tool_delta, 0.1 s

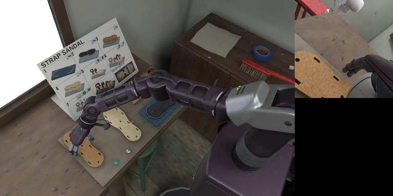R -232 922 412, 0 100 0, -67 0 -74, 77, tips 13 -6 105, 19 84 105, 5 84 105, -8 34 55, -18 33 50. Base. Camera 960, 3 81 58, 100 -3 0

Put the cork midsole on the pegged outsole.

R500500513500499500501t500500500i500501500m500500500r500500500l500500500 B500500500
